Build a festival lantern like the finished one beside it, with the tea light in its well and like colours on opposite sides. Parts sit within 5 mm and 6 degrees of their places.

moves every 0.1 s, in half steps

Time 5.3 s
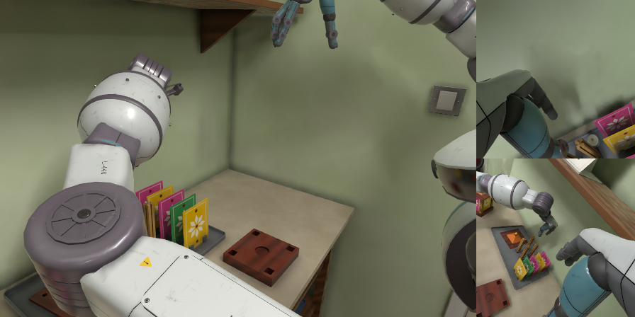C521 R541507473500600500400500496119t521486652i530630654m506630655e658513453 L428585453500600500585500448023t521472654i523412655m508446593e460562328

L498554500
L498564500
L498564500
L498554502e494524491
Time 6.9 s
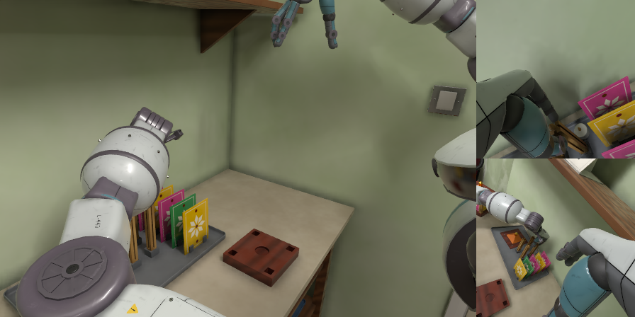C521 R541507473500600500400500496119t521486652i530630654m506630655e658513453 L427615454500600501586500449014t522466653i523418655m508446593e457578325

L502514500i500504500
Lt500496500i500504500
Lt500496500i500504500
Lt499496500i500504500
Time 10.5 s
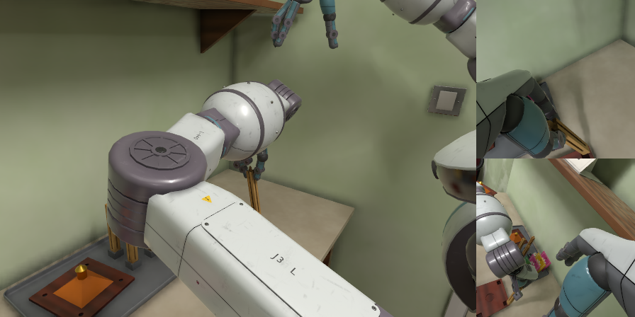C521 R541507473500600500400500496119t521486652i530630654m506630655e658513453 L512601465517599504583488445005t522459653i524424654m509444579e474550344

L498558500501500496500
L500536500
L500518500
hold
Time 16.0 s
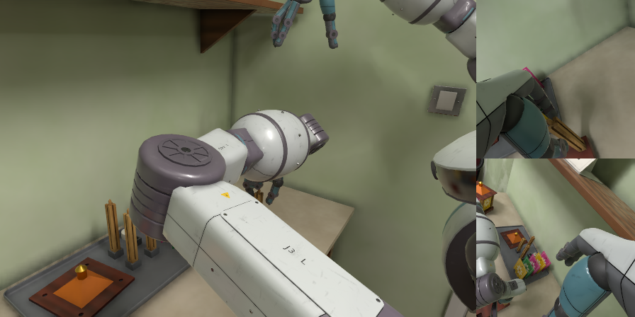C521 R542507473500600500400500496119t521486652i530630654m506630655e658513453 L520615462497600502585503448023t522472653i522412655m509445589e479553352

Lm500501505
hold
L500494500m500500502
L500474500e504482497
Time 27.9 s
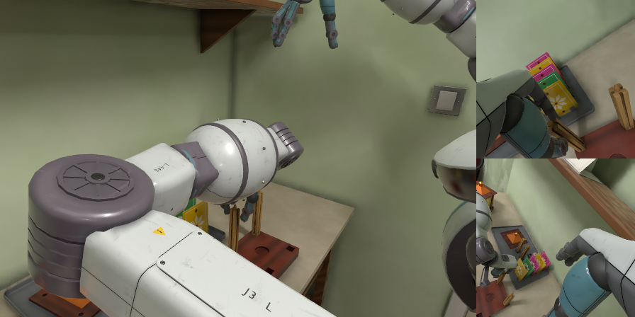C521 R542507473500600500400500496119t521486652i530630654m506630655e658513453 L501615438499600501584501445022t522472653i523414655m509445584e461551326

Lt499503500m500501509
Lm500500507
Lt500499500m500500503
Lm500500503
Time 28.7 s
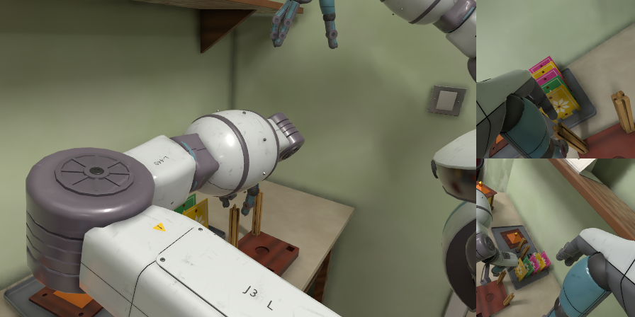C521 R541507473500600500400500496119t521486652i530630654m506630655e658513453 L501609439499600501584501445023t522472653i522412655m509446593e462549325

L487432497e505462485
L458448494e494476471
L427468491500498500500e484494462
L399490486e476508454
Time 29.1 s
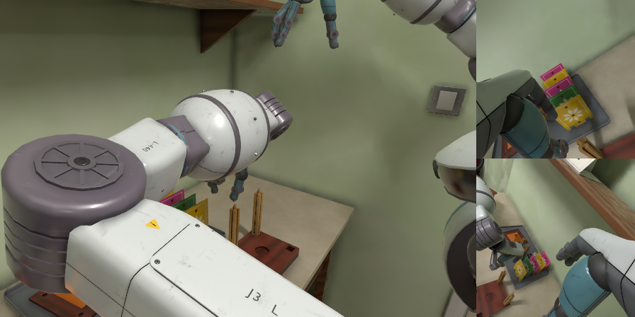C521 R542507473500600500400500496119t521486652i530630654m506630655e658513453 L491599437499600501584501446023t522472653i522412655m509446593e461544320

L389500486e473514448
L385508485500498500500e473520450
L387506485500498500500e476520452
L389508484500498500500e479520457
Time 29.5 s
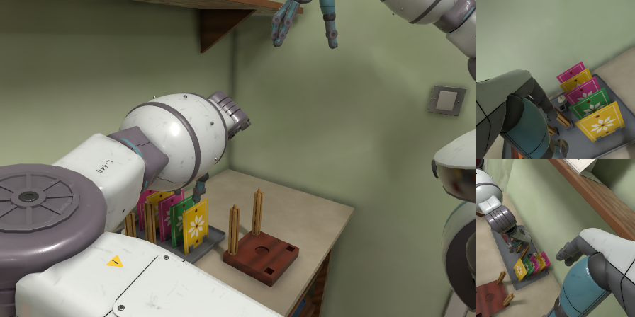C521 R541507473500600500400500496119t521486652i530630654m506630655e658513453 L467600434500600500584500446023t522472653i522412655m509446593e455548310

L389508486500498500500e482520461
L389508486e484516464
L393508485500498500500
L405506487
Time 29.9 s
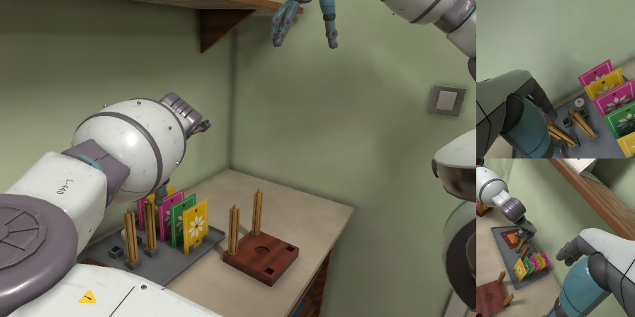C521 R541507473500600500400500496119t521486652i530630654m506630655e658513453 L445602431501600500585499448023t522472653i522412655m509446593e452552302

L424506489
L445504493500498502500
L465502497
L484500499
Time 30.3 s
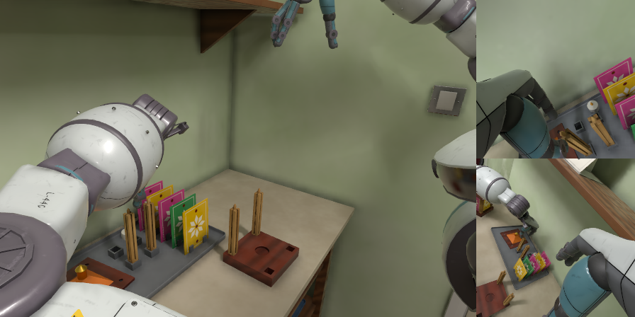C521 R541507473500600500400500496119t521486652i530630654m506630655e658513453 L434603430500600500586500448023t522472653i522412655m509446593e451555300

hold
hold
hold
L500520498t500499500i500502500
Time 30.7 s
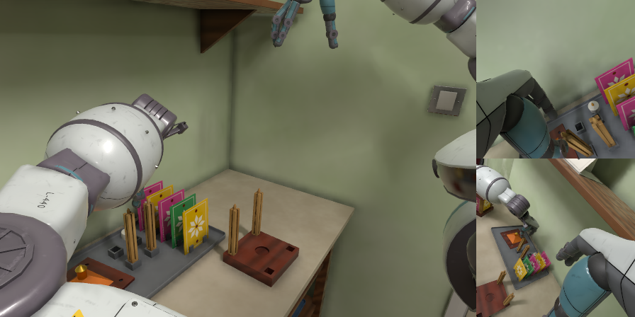C521 R542507473500600500400500496119t521486652i530630654m506630655e658513453 L434603430500600500586500448023t522472653i522412655m509446593e451555300

L498540498500498500500t500496500i501505500e497510496
L498554498
L498552500t500497500i501505500
L500544500t500497500i500505500
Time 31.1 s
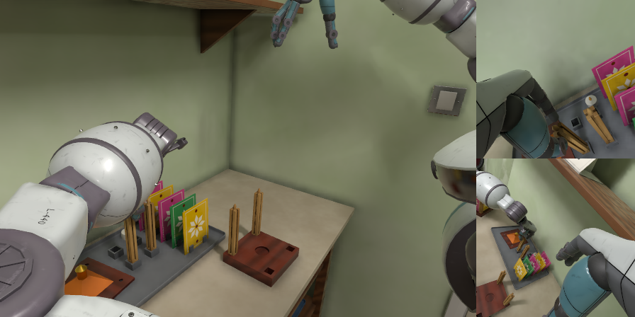C521 R541507473500600500400500496119t521486652i530630654m506630655e658513453 L434613429500600500586500449016t522468653i523418655m509446593e450558300

L500530500t500497500i500505500
L500514500t500497500i500505500
Lt499497500i500505500
Lt499497500i500505500
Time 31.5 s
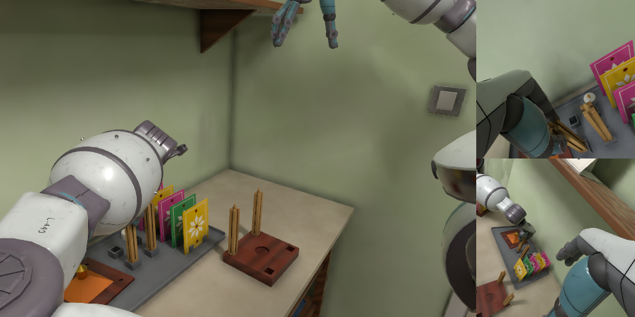C521 R542507473500600500400500496119t521486652i530630654m506630655e658513453 L434616429500600500586500449010t521465653i524424655m509446593e449561300

Lt500496500i501505500
Lt500496500i501505500
Lt500498500i500503499
Lt501494498i501507497m500500497
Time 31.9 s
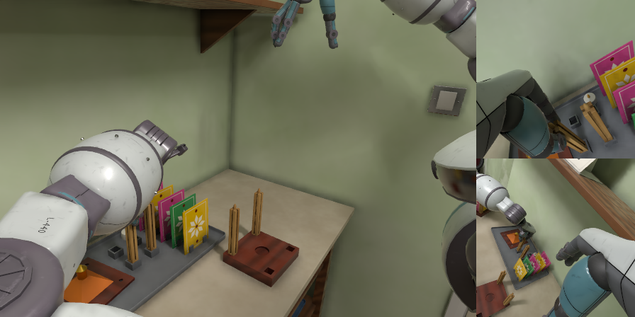C521 R542507473500600500400500496119t521486652i530630654m506630655e658513453 L434616429500600500586500449007t521463653i524426655m509446593e449561300

L500498500t501488497i502512496m500501496
L500478500m500500496
L500452500t501488497i502512496m500500496e506470501
L502422500m500500496
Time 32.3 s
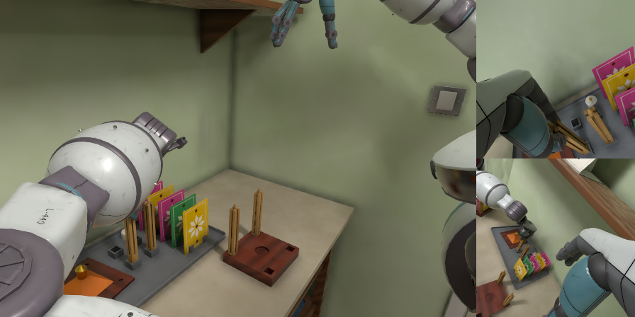C521 R541507473500600500400500496119t521486652i530630654m506630655e658513453 L433610429500600500586500449005t521462653i524428655m509446587e450558300

L502400500m500500496
L500390500t502488497m500500496e513452505
L500392500e516448509
L500406500m500500496e516452509
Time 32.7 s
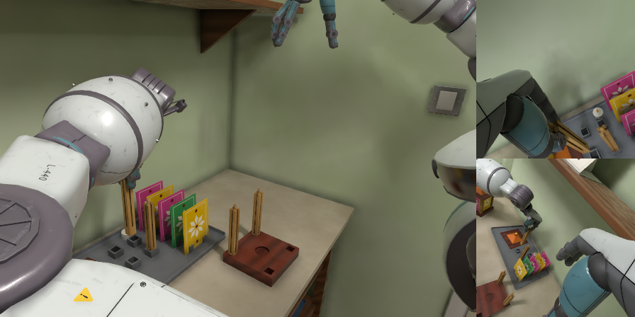C521 R542507473500600500400500496119t521486652i530630654m506630655e658513453 L434588429500600500586500449005t521462653i524428655m509446583e452548300

L504422501e514464507
L520442506e512472510
L541462512500500498500m500499498e514474518
L572482520
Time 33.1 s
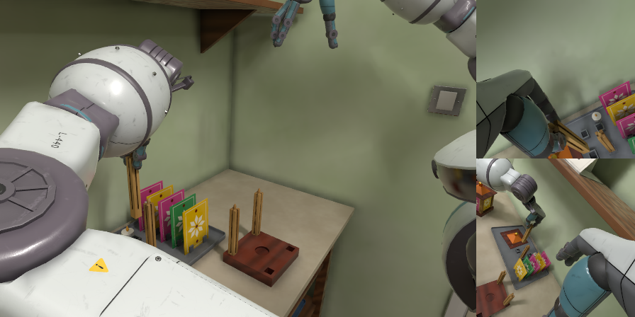C521 R541507473500600500400500496119t521486652i530630654m506630655e658513453 L439577431501600500586499449006t521462653i524428655m509445579e455542302

L594492528501502496500
L606500531
L606500531501500496500e520482537
L606500529501500496500
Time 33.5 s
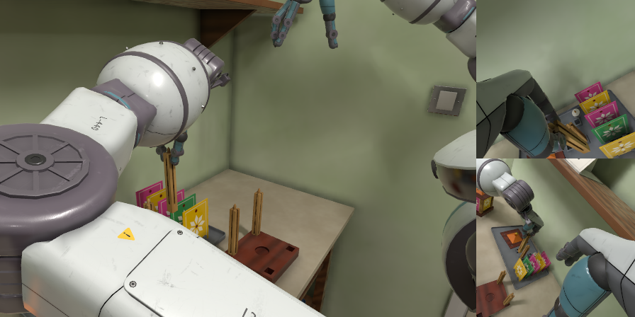C521 R541507473500600500400500496119t521486652i530630654m506630655e658513453 L461577437503600501586498449006t521462653i524428655m509445579e458539309

L606498529501502494500
L606500529
L606502531499500496500e529486549
L608500531501500496500e531484549
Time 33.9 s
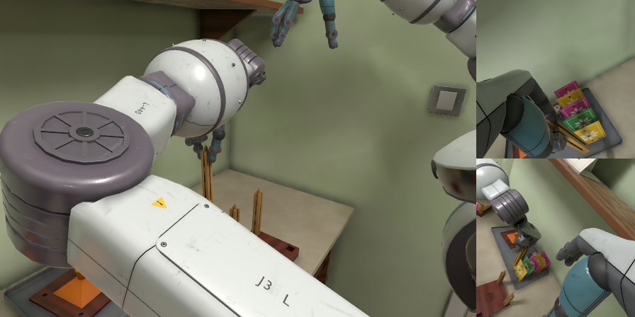C521 R541507473500600500400500496119t521486652i530630654m506630655e658513453 L483576444506600502585496448006t521462653i524428655m509445579e463536319

L610500526501502494500e530486547
L608500520501502494500e530488545
L607500515501502494500e532488545
L609498506e533486542
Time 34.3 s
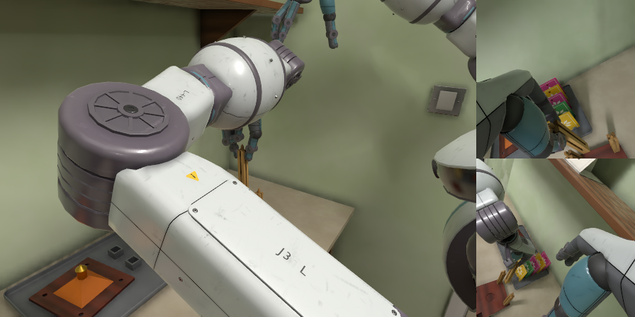C521 R541507473500600500400500496119t521486652i530630654m506630655e658513453 L506576448510600502585493447006t521462653i524428655m509445579e470533329

L610500500501500496500e532484536
L611504491501500496500e530488535
L607516486501502494500e522496528
L591540485501502494500e514510526
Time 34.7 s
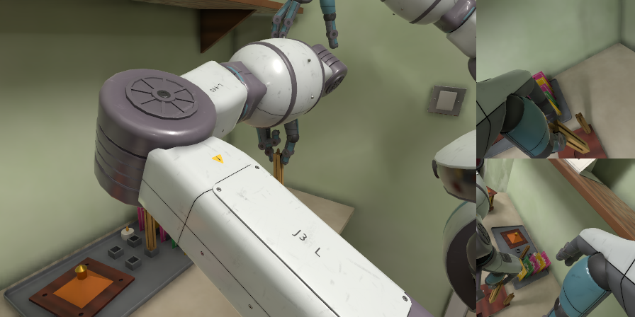C521 R542507473500600500400500496119t521486652i530630654m506630655e658513453 L529579446512599503584491447006t521462653i524428655m509445579e476531336

L571568487501502494500e505524525
L543592493499502494500e495542524
L522600496499502494500e487550517
L508594498501500494500e484552511
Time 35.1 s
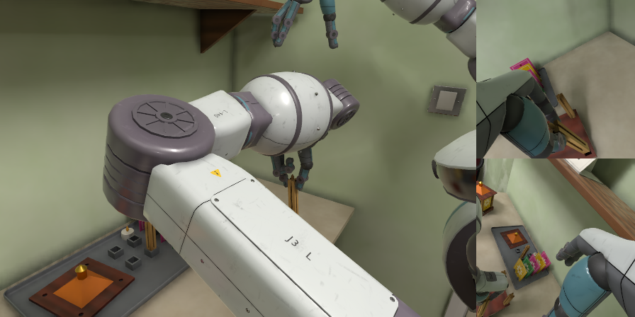C521 R542507473500600500400500496119t521486652i530630654m506630655e658513453 L538597444516599503583488446006t521462653i524428655m509445579e476538340

L500576500e485542505
L498556498e488530502
L500536498
L502518500
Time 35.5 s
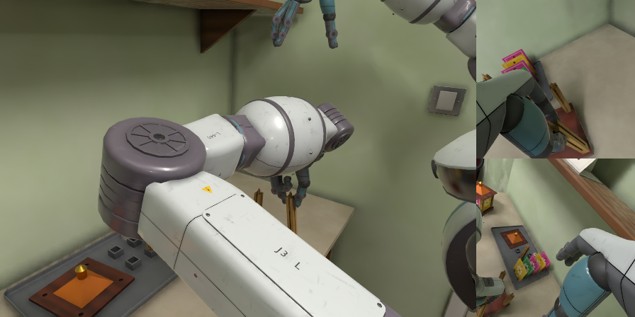C521 R541507473500600500400500496119t521486652i530630654m506630655e658513453 L538608444517598504583487446006t521462653i524428655m509445579e473545341

hold
hold
hold
L498500500500500498500
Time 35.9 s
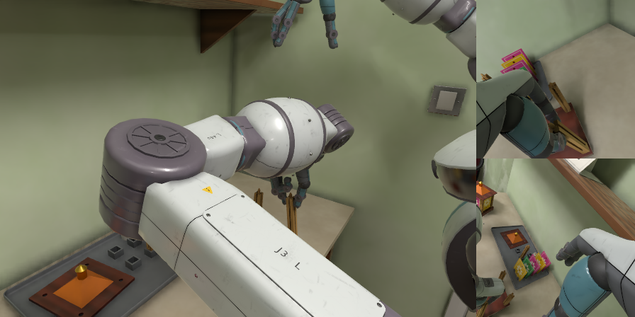C521 R542507473500600500400500496119t521486652i530630654m506630655e658513453 L538608444517598504583487446006t521462653i524428655m509445579e473545342

L494502499499498496500
L490504500497494496500
L490506500t502487497i501511497m500499500
L494506499
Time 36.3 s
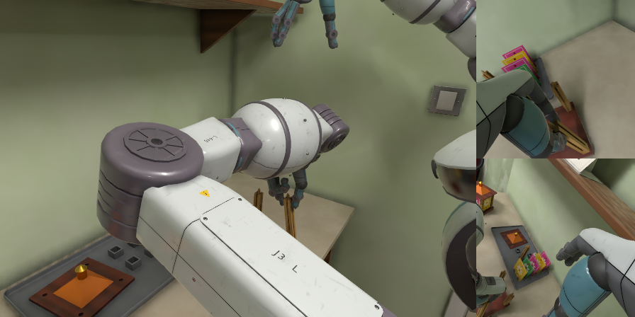C521 R541507473500600500400500496119t521486652i530630654m506630655e658513453 L536609444519598503584485448006t521462653i524427655m509444578e473546341

L494506499
L494504499
L491506498
L491506498
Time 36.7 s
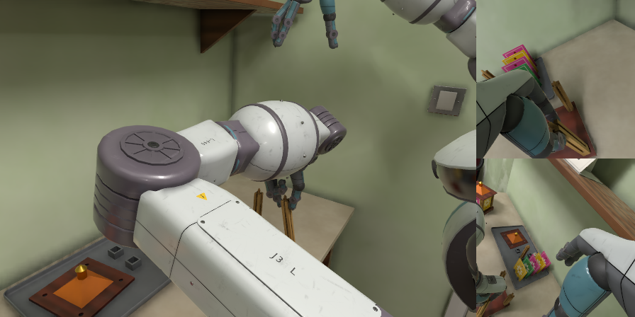C521 R542507473500600500400500496119t521486652i530630654m506630655e658513453 L535610444519598503584485448006t522461653i524427655m509444579e472547341

L498504500500500502500
L509502502499500504500
L515502501498500509500
L515502501498498509500
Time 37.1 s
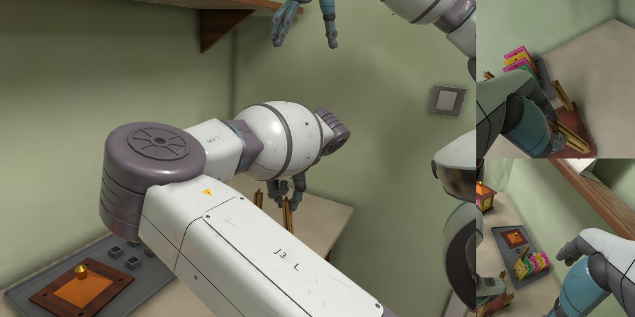C521 R541507473500600500400500496119t521486652i530630654m506630655e658513453 L536611444515599502585488449006t522461653i524427655m509444579e473546342

L513502501500498508500
L513504501499500506500
L513504501499502506500
L513504501497500507500
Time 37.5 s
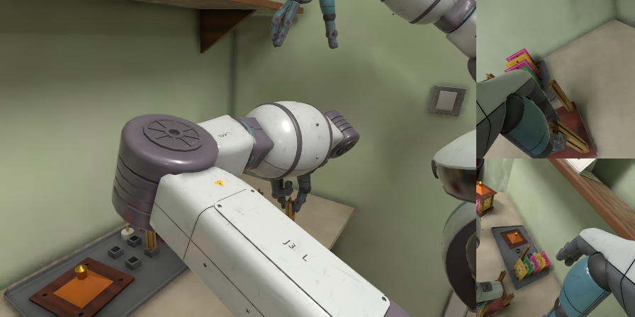C521 R541507473500600500400500496119t521486652i530630654m506630655e658513453 L538611444510599502585492449006t521461653i524427655m509444579e476545345

L513504503498500509500
L515504503500500508500e519482512
L513504501499500506500
L511506502499500506500
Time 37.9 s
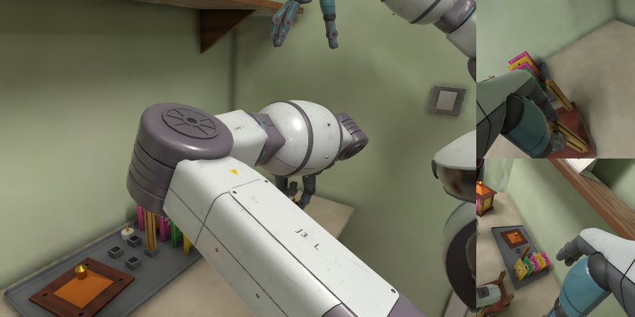C521 R542507473500600500400500496119t521486652i530630654m506630655e658513453 L541612445505600501586496449006t521461653i524427655m509444579e480542348

L511506502497500507500
L511508502
L509508502499500504500
L504512501
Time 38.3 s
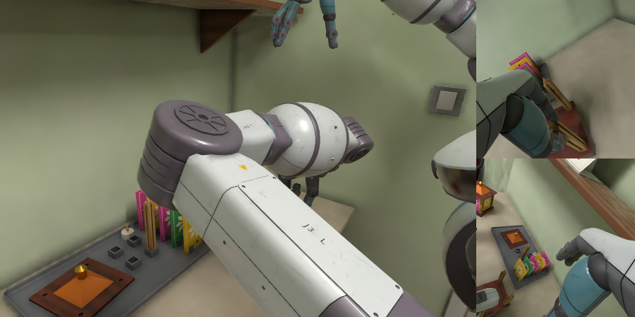C521 R542507473500600500400500496119t521486652i530630654m506630655e658513453 L542614445501600500586499449006t521462653i524427655m509444579e483541351

L504510499500500502500
L502508500
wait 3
Lt501493498i501507498
Lt500499500i500501500
Lt500501500i500499500
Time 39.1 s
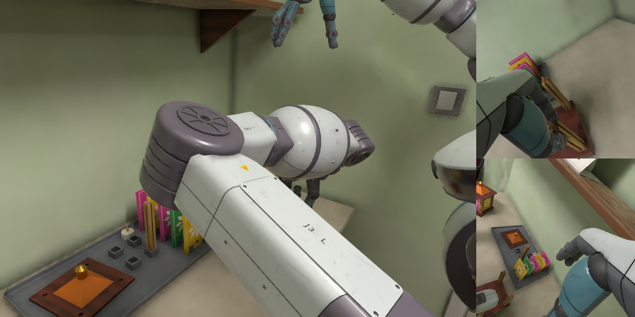C521 R542507473500600500400500496119t521486652i530630654m506630655e658513453 L543615445500600500586500449008t521463653i524426656m509444579e484542352

hold
Lt500501500i500499500
Li500499500
Lt500503500i499496500
hold
Lm500500502
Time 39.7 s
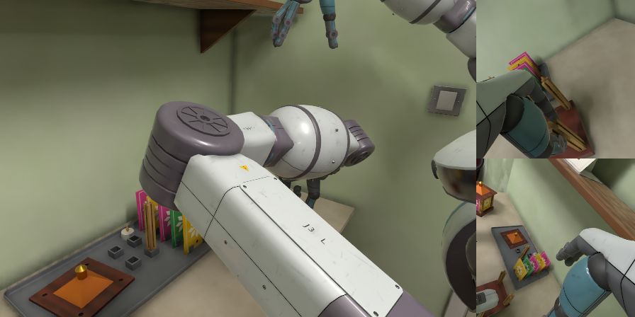C521 R542507473500600500400500496119t521486652i530630654m506630655e658513453 L543615445501600500586500449013t521466653i523421655m509444579e484542352

Lt501499500i500498500m500502505
Lm500502509
Lt500498500i500499499m500501505
L500488500m500500503
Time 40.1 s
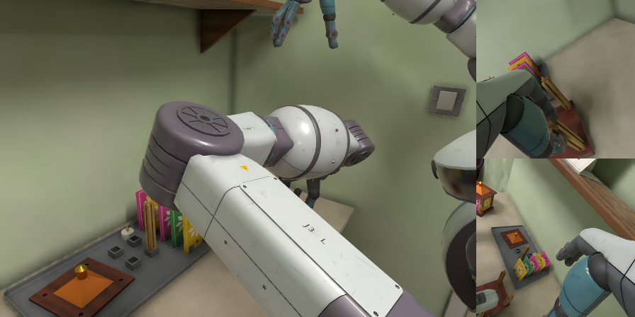C521 R542507473500600500400500496119t521486652i530630654m506630655e658513453 L543615445501600500586500449012t522465653i523420655m509446586e484542352

L500466500m500500503
L498446500
L496434501m500500503e505466487
L479436506m499500503e503466483
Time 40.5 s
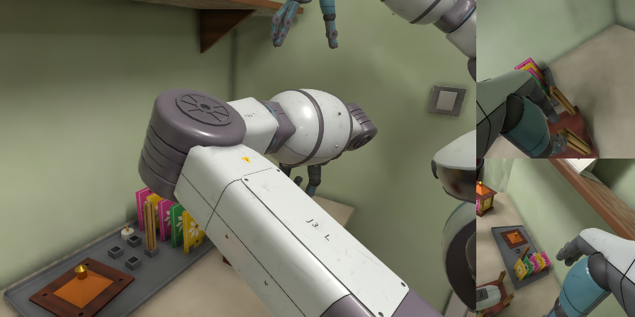C521 R541507473500600500400500496119t521486652i530630654m506630655e658513453 L542604445501600500586500449011t521464653i523420655m509446590e484537350

L450450516500498500500
L421470524m500499503
L400486531500496502500e474504475
L393496534e475508477
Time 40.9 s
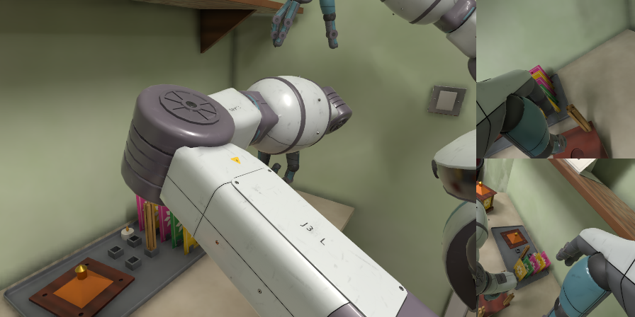C521 R541507473500600500400500496119t521486652i530630654m506630655e658513453 L525598451500600500587500451012t521464653i523420655m509445593e481536345

L393498536500496502500e475514479
L395500534502496502500e478516484
L393500534503496504500e481516488
L393500534e484516491
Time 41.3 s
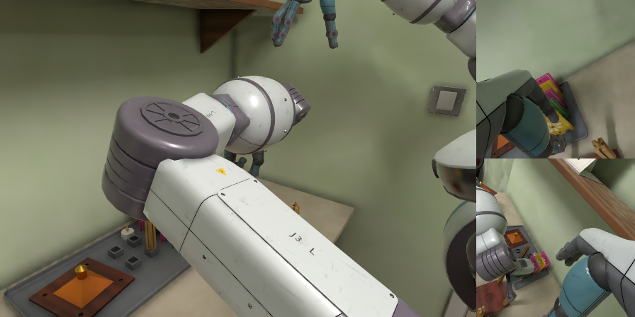C521 R542507473500600500400500496119t521486652i530630654m506630655e658513453 L503598458499600500588501453012t521464653i523420655m509445593e476539341

L395502536502496502500e486518493
L393502536502496502500e489520498
L393500534503496504500e492518500
L395500534e495518505
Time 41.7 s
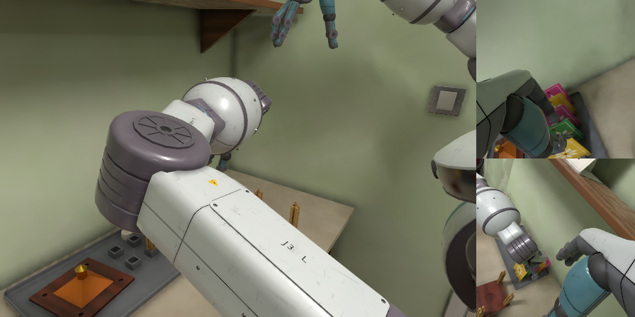C521 R541507473500600500400500496119t521486652i530630654m506630655e658513453 L480598465498600500589502455012t521464653i523420655m509445593e474543341

L395500534503496504500e500516510
L395500536e501526516
L393500536501496504500e501548522
L393502536
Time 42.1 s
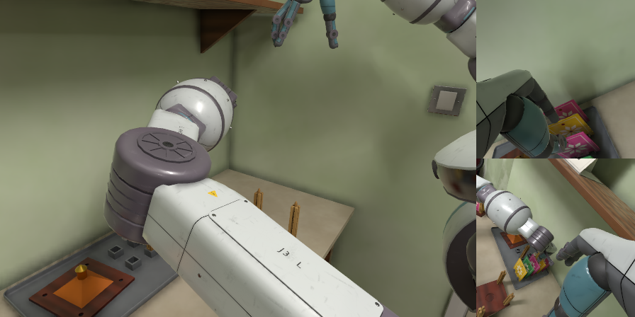C521 R542507473500600500400500496119t521486652i530630654m506630655e658513453 L458598473497600500590503457012t521464653i523420655m509445593e474549344

L395506536503496504500
L399510533503496504500
L406520532503496504500
L426536526e521532534
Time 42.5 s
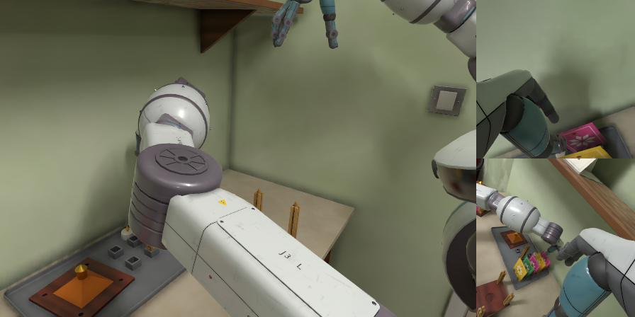C521 R542507473500600500400500496119t521486652i530630654m506630655e658513453 L437601479497600500592503460012t521464653i523420655m509445593e478556352

L457556519e510532520
L482558510e497530507
L495548503e492524502
L498528500
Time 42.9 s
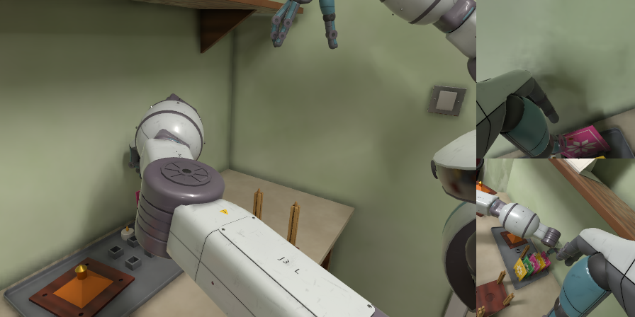C521 R541507473500600500400500496119t521486652i530630654m506630655e658513453 L433611481496600501592504460012t521464653i523420655m509445593e479563355

L502512502
hold
L502500502
hold
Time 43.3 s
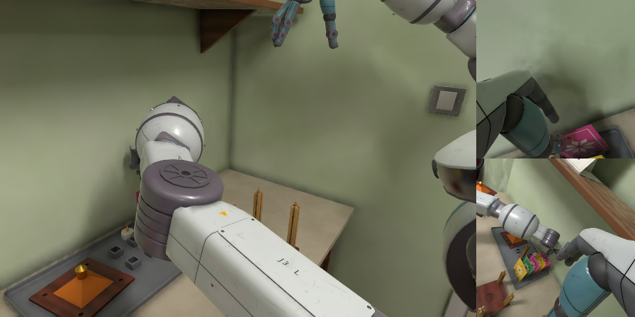C521 R542507473500600500400500496119t521486652i530630654m506630655e658513453 L433612481496600501591505460012t521464653i523420655m509445593e479563355

L500508500t500497500i500502500
L502520502t500495500i500504500
L502534502t500495500
L502540502t500495500i500504500e494532499
